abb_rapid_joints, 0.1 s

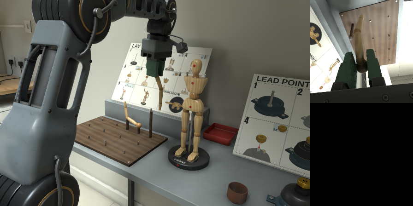R joints -14 16 74 5 89 -80, 502 131 265, 0 9 -100, -100 -8 0, 20. Torso joints 328. Base. Camera -28 -338 387, 72 63 -31, 67 -75 3
MoveAbsJ [-14.5,15.9,73.6,5.0,89.3,-80.3], vmax, fine, tool0;
g_MoveTo 20.0;
Set_torso [328.2];
Set_base [0.0,0.0,0.0];

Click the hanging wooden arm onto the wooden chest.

MoveAbsJ [-10.0,13.0,70.9,5.1,95.3,-83.7], vmax, fine, tool0;
g_MoveTo 0.0;
